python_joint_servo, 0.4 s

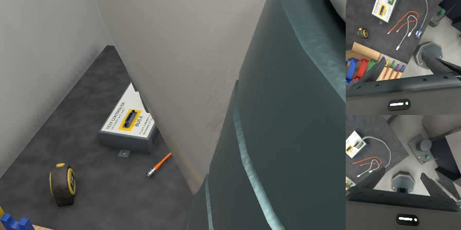R joints 106 -3 -86 56 -79 101 -119, 672 88 387, 0 0 -100, 0 -100 0, 128. L joints 27 104 -18 117 111 -86 11, 405 529 322, 8 -14 -99, -19 -97 13, 128. Torso joints 743. Camera 47 727 622, 69 -31 -65, -47 -88 -8
right.servo_j([1.842, -0.048, -1.494, 0.985, -1.377, 1.770, -2.079])
right.gripper.move(0.128)
left.servo_j([0.474, 1.807, -0.317, 2.035, 1.935, -1.494, 0.196])
left.gripper.move(0.128)
torso.move(0.743)

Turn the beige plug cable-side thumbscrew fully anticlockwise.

right.servo_j([1.842, -0.047, -1.495, 0.986, -1.377, 1.770, -2.079])
left.servo_j([0.611, 1.583, -0.471, 1.822, 1.828, -1.517, -0.202])
